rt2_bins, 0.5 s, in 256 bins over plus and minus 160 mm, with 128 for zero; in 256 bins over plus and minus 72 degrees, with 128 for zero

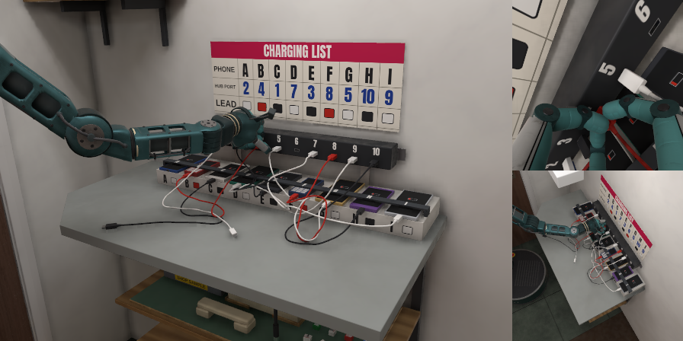R 775 64 138, 73 37 -57, -51 -25 -82, 9, tips 0 4 128, 13 8 138, -16 9 139. Base. Camera 145 -1018 491, 46 82 -33, 87 -50 -3

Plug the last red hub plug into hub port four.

0 123 126 128 130 126 128 208 128 114 131 136 133 131 120 132 131 128 128 128
